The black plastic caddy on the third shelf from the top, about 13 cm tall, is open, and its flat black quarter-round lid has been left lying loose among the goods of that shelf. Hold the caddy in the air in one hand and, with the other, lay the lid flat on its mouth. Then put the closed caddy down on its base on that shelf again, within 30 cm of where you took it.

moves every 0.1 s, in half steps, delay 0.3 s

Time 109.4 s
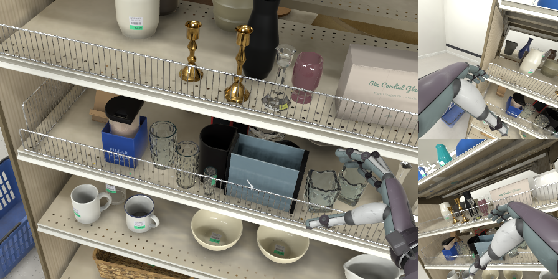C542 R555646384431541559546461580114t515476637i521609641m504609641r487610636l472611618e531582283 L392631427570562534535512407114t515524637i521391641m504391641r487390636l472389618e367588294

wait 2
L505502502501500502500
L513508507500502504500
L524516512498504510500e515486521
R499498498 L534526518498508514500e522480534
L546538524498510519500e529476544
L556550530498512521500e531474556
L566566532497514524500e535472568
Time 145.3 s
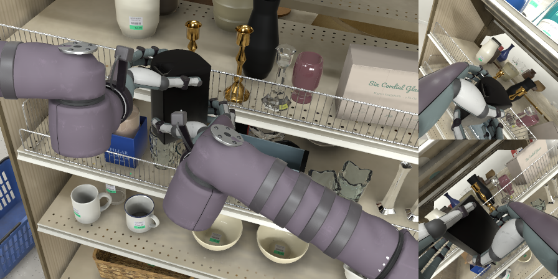C542 R493638418448531580584500555087t515492640i521594641m504594641r487594636l473592621e578635317 L491619421579529554558492419094t521498643i529397643m504382640r487382635l471385616e374593361

Lt499507498i495497499
Li497500500
Lt500499500i498500500
Lt500499500
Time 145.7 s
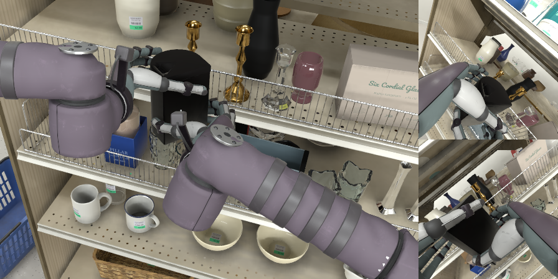C542 R493638418448531580584500555087t515492640i521594641m504594640r487594636l473592621e578635317 L491619421579529554558492419114t516524637i525381638m504382640r487382635l471385616e374593361

Li499500500
Lt500499501
Lt500498501
Lt500499500
R498500496 L491496496501502502500t499499500i499511503m500511500r500509501l502505503
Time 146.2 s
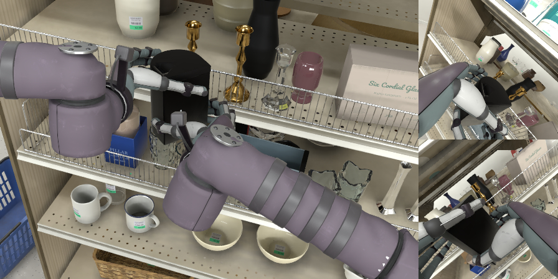C542 R493638418448531580584500555087t515492640i521594641m504594640r487594636l473592621e578635317 L491619421579529554558492419114t516524637i522381638m504382640r487382635l471385616e374593361

R501504497500498500500 L479492495503506505500
R504520495500492500500 L469498489505514511500i499509502
R512542496500484500500 L467516483508520516500
R518568495501474502500e534584453 L473544478510522520500
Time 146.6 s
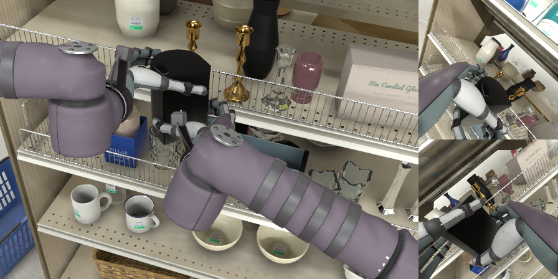C542 R493638418448531580584500555087t515492640i521594641m504594640r487594636l473592621e578635317 L491619421579529554558492419114t516523638i522381638m504382640r487383635l471385616e374593361

R525588496501468502500e541608436 L485572476510522520500
R529602496501462502500 L499594476510518520500
R529606496501460502500 L508606480507516519500
R529606496501460502500 L512610485506514520500
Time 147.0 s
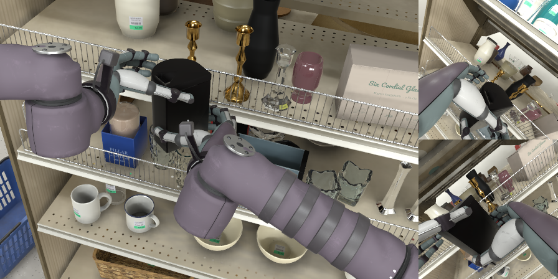C542 R495644418442531576580500561087t515492640i521594641m504594640r487594636l473592621e581641313 L487621419582533547551499414114t515523638i521393641m504392640r487391636l472390619e366597360

R528606497501460502500e510540432 L514612488505512518500
R525604496501460502500 L514612493502510517500
R526604498501460502500 L516614496502510517500e538524561
R524600499501462502500 L517612498500512518500e536536569
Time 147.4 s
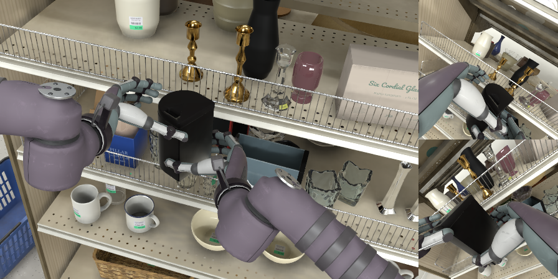C542 R498659417429531563567501574087t515492640i521594641m504594640r487594636l473592621e587657301 L487636416582539542542508410114t515523638i521393641m504392640r487391636l472390619e366598361

R528596502503466501500 L519612502498514519500e531548574
R528584502503470501500 L520606503498520519500e522548565
R528572502503474501500 L522596509497526520500e511546553
R520552499501480502500 L522576509498532519500e500536536
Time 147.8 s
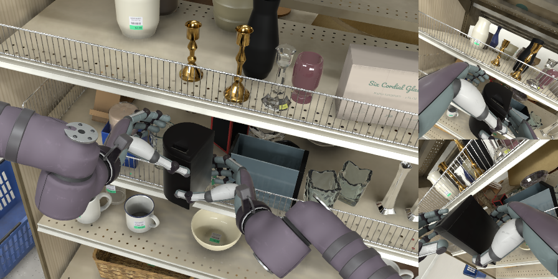C542 R501679416415530543546501589087t515492640i521594641m504594640r487594636l473592621e586652294 L490657415580547537535513407114t515523638i521393641m504392640r487391636l472390619e372601370

R510530497500486500500t500526501i500486499r500496501 L523550510500532518500e495524521
L524528508501530515500
L525514505504528512500
L525508505503524510500
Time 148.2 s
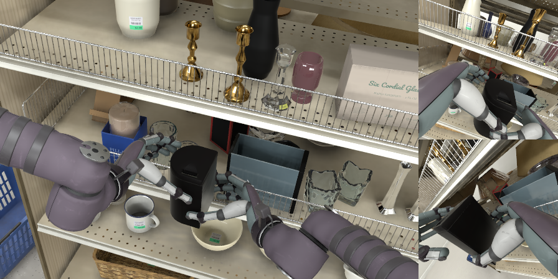C542 R505692416409528530531500595087t515492640i521594641m504594640r487594636l473592621e581634303 L494673416579556526521515403114t515523638i521393641m504392640r487391636l472390619e374608379

L524506503504518507500
L519502502503512505500
L511502499
hold
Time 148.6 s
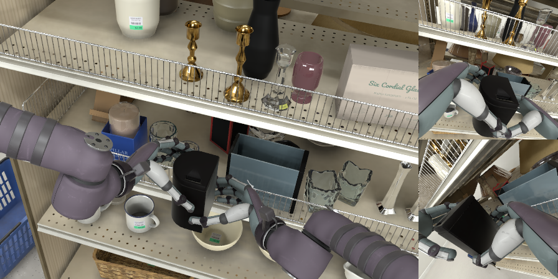C542 R505693415408529527528500596087t515492640i521594641m504594640r487594636l473592621e580632305 L498678416577562514503518402114t515523638i521393641m504392640r487391636l472390619e374610381

hold
hold
L497498499
Lt500489502i500505500m500505500r500506500l500504502
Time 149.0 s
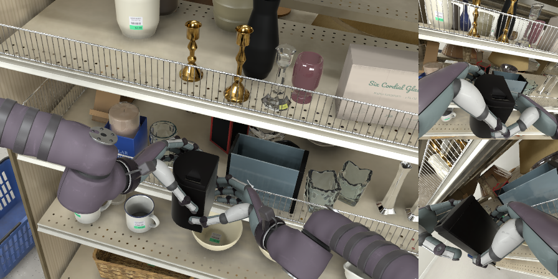C542 R505693415408529527528500596087t515492640i521594641m504594640r487594636l473592621e580632305 L501679417576564510498519402114t515523638i521393641m504392640r487391636l472390619e376610381

hold
Lt500490501i500505500m500505500r500506500
Lt500499500i500505500m500505500r500506500l500506500
Li500505500m500505500r500506500
Li500505500m500505500r500506500l500504500
Li500505500m500505500r500505500l500505500
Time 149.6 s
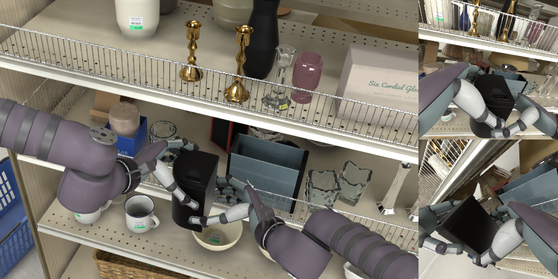C542 R505693415408529527528500596087t515493640i521594641m504594640r487594636l473592621e580632305 L501679417576564510498519402101t515513639i521398641m504397640r487397636l472394621e376610381

Li500505500m500505500r500506500l500505500
Li500505500m500505500r500505500l500504500
Li500499500m500505500r500505500l500504500
Lm500505500r500505500l500505500
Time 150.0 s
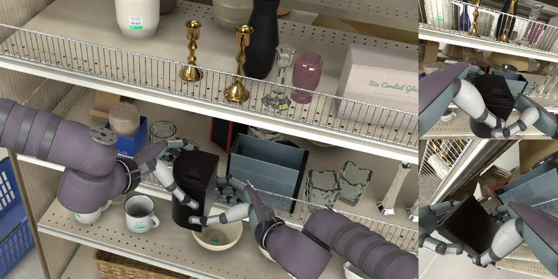C542 R505693415408529527528501596087t515493640i521594641m504594640r487594636l473592621e580632305 L501679417576564510498519402095t515514639i521404641m504404640r487405636l472401621e376610381

Lt500492502i500504500m500501500r500502500
Lt500483503i500509500m500503500
Lt501476503i500512500m500505499r500499500
hold
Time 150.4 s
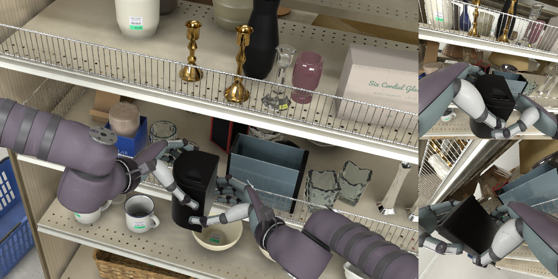C542 R505693415408529527528500596087t515493640i521594641m504594640r487594636l473592621e580632305 L501679417576564510498519402093t515515639i521405641m504408641r487411636l472406621e376610381

Li500512500m500506499r500501500
Lr500501500
Lt500478502
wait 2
Rt501515501i500491500m500495500r500498500
Rt500503500i500498500m500499500r500499500 Lr500503500
Rt500498500i500502500m500502500r500502500l500502500
Rt500496500i500504500m500504500r500504500l500504500
Rt500493501i500507500m500508500r500507500l500510500
Rt500489499i500512500m500511500r500511500l500513499
R499500498i500508500m500507500r500508500
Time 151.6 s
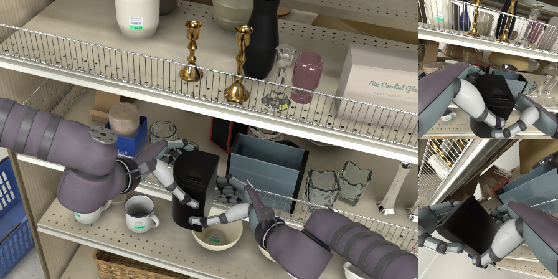C542 R505693415408529527528500596091t515491640i521596641m504596641r487596636l473593621e580632305 L501679417576564510498518402090t515512640i521406641m504408640r487412636l472409621e376610381

Rt501495498i500503500l500502500
Rl500499501
Rr501500499l500500501
Rl500502499
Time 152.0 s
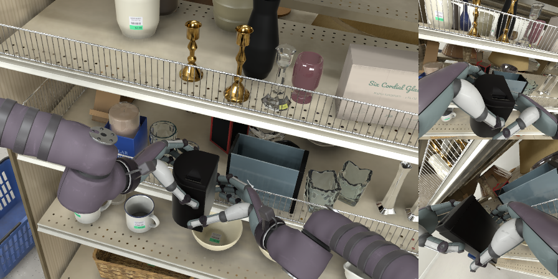C542 R505693415408529527528500596112t515480639i521607641m504607641r487607637l472607620e580632305 L501679417576564510498519402090t515512640i521406641m504407640r487412636l472409621e376610382

Rl500502499
hold
hold
R528490493t500497499i500503500m500503500r500503500l500504498
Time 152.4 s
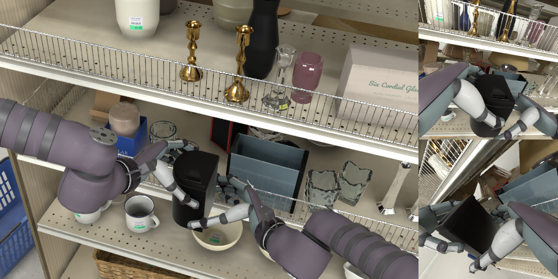C542 R505693415408529527528500596113t516478638i521606641m504607641r488607636l473606621e580632305 L501679417576564510498519402090t515512640i521406641m504407640r487412636l472409621e376610382

R557480484
R586470470l500502499 L498492501507500496500t502479502m500507500
R595466458 L498488501515500494500
R591468449 L498482505525500492500
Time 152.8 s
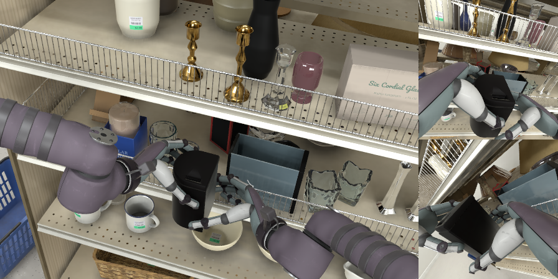C542 R506693415408529527528500596114t516478638i521607641m504607641r488608636l472609619e580632305 L501679417576564510498519402090t515512640i521406641m504407640r487412636l472409621e376610382

R579470444 L499478507531500491500
R567474446 L500476509539500489500e493538526
R553478450 L498476510543500487500
R535484467 L498478510546500485500
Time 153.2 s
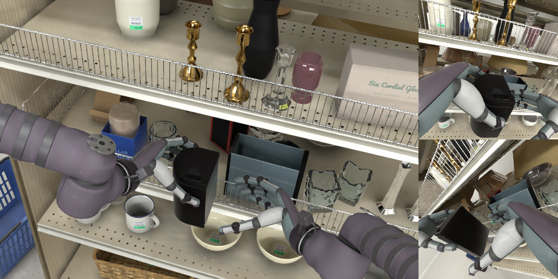C542 R522688408408529527529500596114t516476637i521609641m504609641r488610636l472611618e576621299 L501677418578560515498527404090t516512640i521406641m504408641r487412636l472409621e375611382

L499480512547500483500
R505496493 L500484513547500483500
L501486515547500483500t499479502i499512500m501506499r501501500
L501490515548500484500
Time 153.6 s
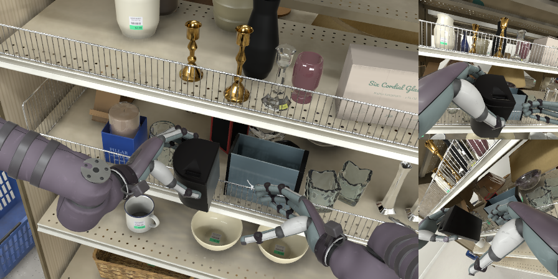C542 R531685401408529527529500596114t516476637i521609641m504609641r488610636l472611618e572615292 L501673420582550529501549413090t516512640i521406641m504408641r487412636l472409621e374617386

L502494517548500484500
L501500520548500484500e508582537
L503504523547500483500e509586536
L503508528547500483500
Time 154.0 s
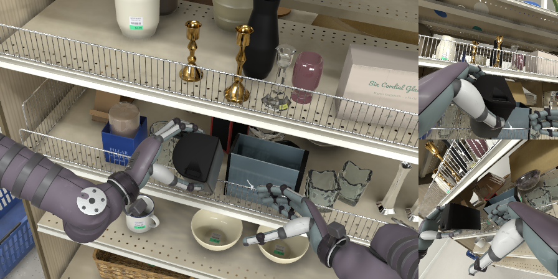C542 R531685401408529527528500596114t516476637i521609641m504609641r488610636l472611618e572614292 L502670424586533540506570429090t515512640i520406641m504408641r488412636l472409621e375627392

L507512530545500483500
L507516532542500485500
L508518534538500487500
L510522537532502488500
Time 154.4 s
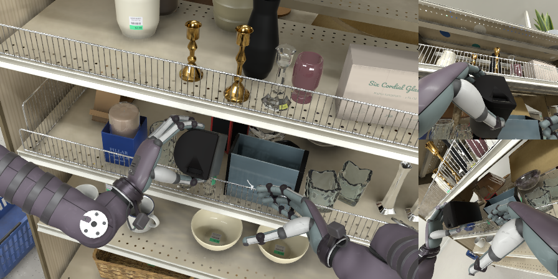C542 R531685401408529527528500596114t516476637i521609641m504609641r488610636l472611618e572614292 L502670428588514546513585449090t515512640i520406641m504408641r488412636l472409621e377639398

L511524539526502489500
L512524545518502491500
L512522550509500495500
L514518554497500499500
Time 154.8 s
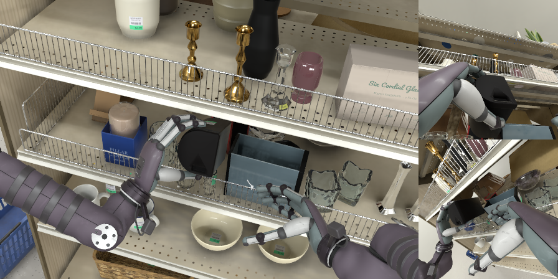C542 R531685401408529527528500596114t516476637i521609641m504609641r488610636l472611618e572614292 L504673434588499547519593467090t515512640i520406641m504408640r488412636l472409621e380650402

L517510554486500503500
L516506553475500508500
L515500551467500510500
L511496548462500513500
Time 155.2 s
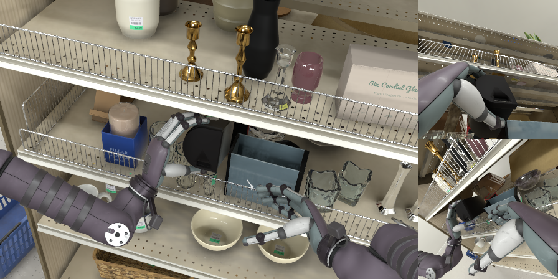C542 R531685401408529527528500596114t516476637i521609641m504609641r488610636l472611618e572614292 L507677443588494546521593471090t515512640i520406641m504408640r488412636l472409621e384657404

L511494544456502516500t501479502i500512500r500502500
L510492537455502517500
L508490534453502517500
L509494531453502517500
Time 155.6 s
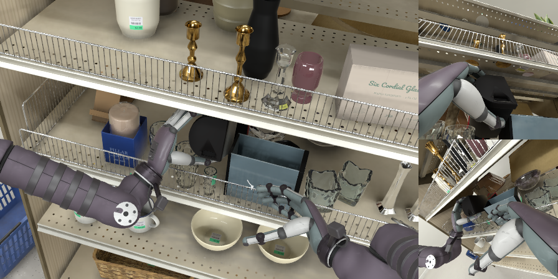C542 R531685401408529527528500596114t516476637i521609641m504609641r488610636l472611618e572614292 L509678451589508546516588454090t515512640i520406641m504408640r488412636l472409621e385653403

L508494529455502518500
L508500529455502518500
L507502528455502518500
L507510530453500517500
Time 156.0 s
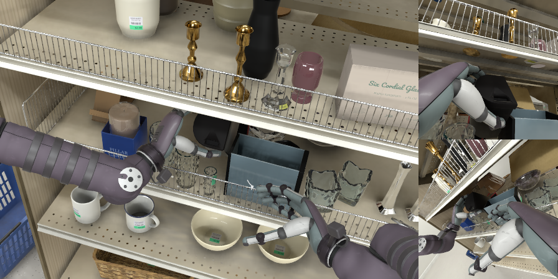C542 R531685401408529527528500596114t516476637i521609641m504609641r488610636l472611618e572614292 L511679457587528540507574433090t515512640i521406641m504408640r488412636l472409621e385642401

L508516529453500517500
L508524529455498517500
L507530528456498516500
L505534522459496512500
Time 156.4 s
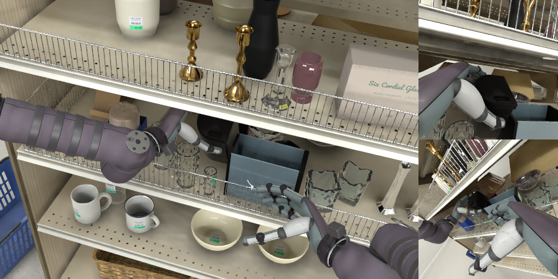C542 R531685401408529527528500596114t516476637i521609641m504609641r488610636l472611618e572614292 L513681462584545529500554416090t515512640i521406641m504408640r488412636l472409621e388631398

L503538514463496512500
L503540505469496509500
L503540496475496508500
L502536495
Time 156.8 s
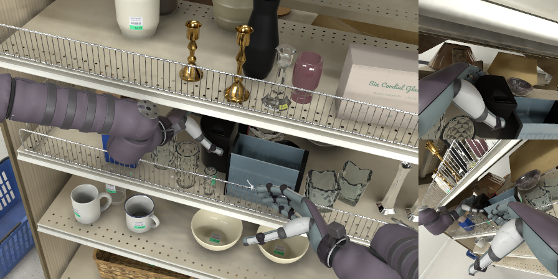C542 R531685401408529527528500596114t516476637i521609641m504609641r488610636l472611618e572614292 L514687465580557519497534406090t515512640i521406641m504408640r488412636l472409621e396623396

L499530494
L496520497496500502500
hold
hold
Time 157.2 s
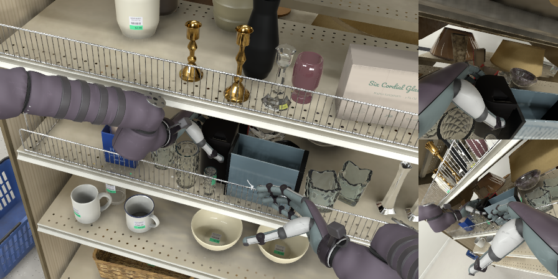C542 R531685401408529527528500596114t516476637i521609641m504609641r488610636l472611618e572614292 L515694465577563511498519402090t515512640i521406641m504408640r488412636l472409621e404619394

hold
hold
hold
hold
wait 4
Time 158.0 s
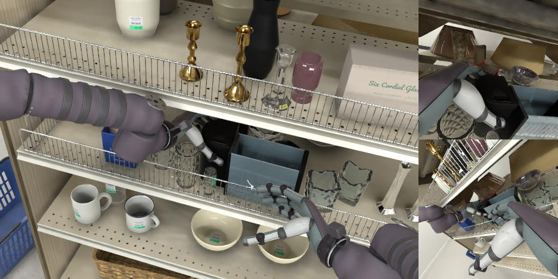C542 R531685401408529527528500596114t516476637i521609641m504609641r488610636l472611618e572614292 L515696465577563510498518402091t516513640i521406641m504408641r488412636l472409621e404620395

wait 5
L499500498t500489502i500507500m499503500r500501500
Lt500499500i500501500m500501500r500501500
Lt500502500i500498500m500498500r500498500l500498500
Lt500503500i500496500m500496500r500495500l500495500
Lt500506500i500491500m500489500r500486500l500488500
Lt500505500r500486500l500486499
Lt499503500r500490500l500493500
hold
Ll500502501
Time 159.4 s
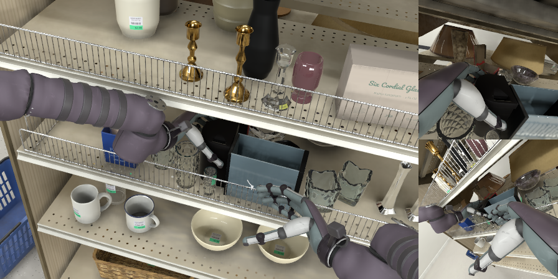C542 R531685401408529527528500596114t516476637i521609641m504609641r488610636l472611618e572614292 L515697465577564510498518402105t516519639i521399641m504400641r488402636l472399621e404620395

hold
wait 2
L486490498500496500500e488498499
L475482499500492500500e483488493
L465474498500490500500
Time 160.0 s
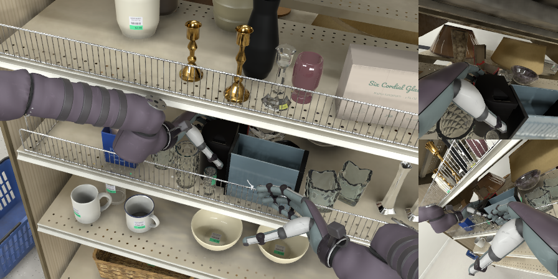C542 R531685401408529527528500596114t516476637i521609641m504609641r488610636l472611618e572614292 L515697465577564510498518402109t515520639i521396641m504396641r488396636l472396621e404620395

L461470498497490499500
L454466494497492499500
L450462490497494499500
L442460476
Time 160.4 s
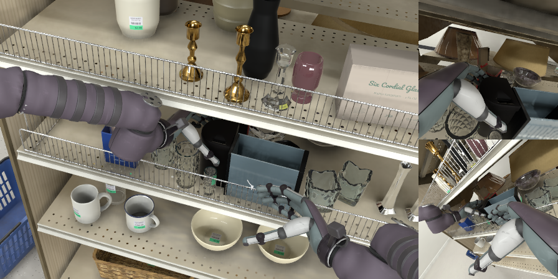C542 R531685401408529527528500596114t516476637i521609641m504609641r488610636l472611618e572614292 L512694465576564513502518402109t515520639i521396641m504396641r488396636l472396621e402619394

L437458460500504500500
L435462439503508501500
L438468419503512501500
L444478403503510501500
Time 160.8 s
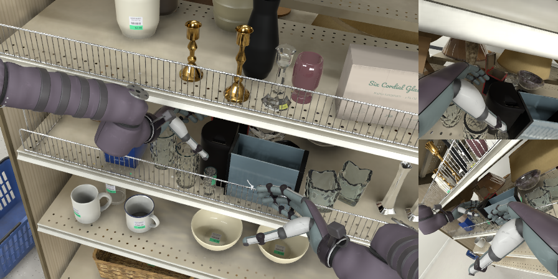C542 R531685401408529527528500596114t516476637i521609641m504609641r488610636l472611618e572614292 L505689464576563514505516401109t515520639i521396641m504396640r488396636l472396621e397612390

L448482394
L452486390502504499500
L454486389e451464440
L458488396e460466440
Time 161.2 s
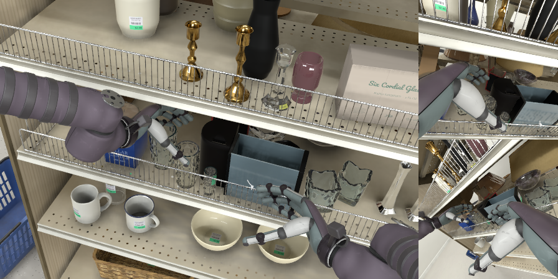C542 R531685401408529527528500596114t516476637i521609641m504609641r488610636l472611618e572614292 L494684450576564512500518402109t515520639i521396641m504396640r488396636l472396621e387605382

L462490409e471468443
L475494439e484476461
Le492486480
hold
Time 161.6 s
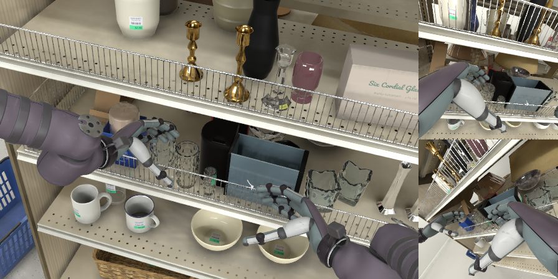C542 R531685401408529527528500596114t516476637i521609641m504609641r488610636l472611618e572614292 L487681433577563512499519402109t515520639i521396641m504396640r488396636l472396621e379599372

hold
hold
hold
hold
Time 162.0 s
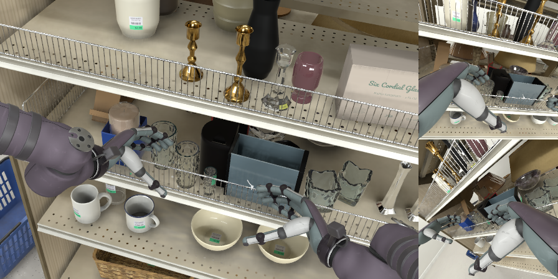C542 R531685401408529527528500596114t516476637i521609641m504609641r488610636l472611618e572614292 L485681428577563511499518402109t515520639i521396641m504396640r488396636l472396621e377596367

hold
hold
hold
hold
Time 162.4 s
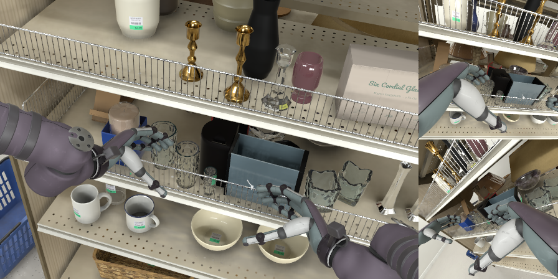C542 R531685401408529527528500596114t516476637i521609641m504609641r488610636l472611618e572614292 L485681428577563511499518402109t515520639i521396641m504396640r488396636l472396621e377596367

hold
hold
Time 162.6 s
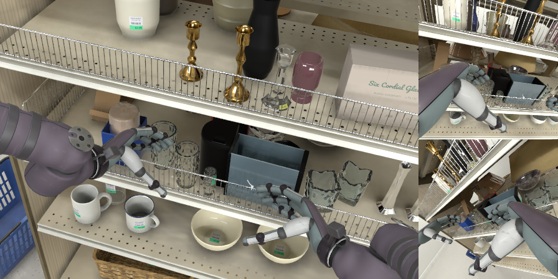C542 R531685401408529527528500596114t516476637i521609641m504609641r488610636l472611618e572614292 L485681428577563511499518402109t515520639i521396641m504396640r488396636l472396621e377596367

hold
hold
hold
hold
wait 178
done
